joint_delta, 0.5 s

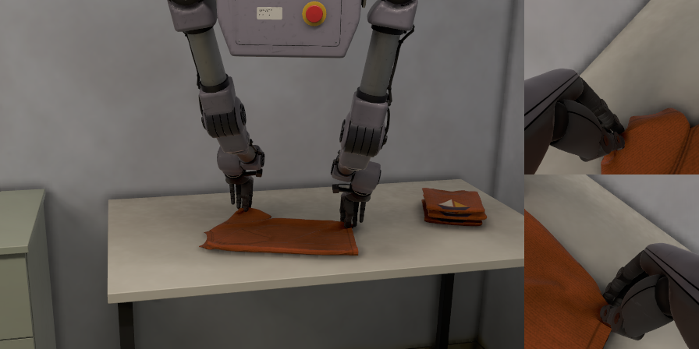R joints 1 -9 63 2 -25 -14, 453 -160 22, 5 5 -100, 98 17 6, 0, tips 16 43 122, 21 59 125, 5 57 125, -11 52 121, -29 53 109. L joints 14 -10 47 -10 -20 2, 531 148 40, 7 -4 -100, -99 10 -7, 0, tips 15 -39 125, 21 -53 126, 5 -51 125, -11 -47 121, -28 -48 109. Torso joints 698. Base. Camera -1452 -67 730, 96 8 -28, 9 -100 1

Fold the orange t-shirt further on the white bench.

R457508573599514418500t502522489i499484494m500491496r500499500l500499500 L414501679627454369500t504467484i498521491m500508496r500500500l500499500 B500500500
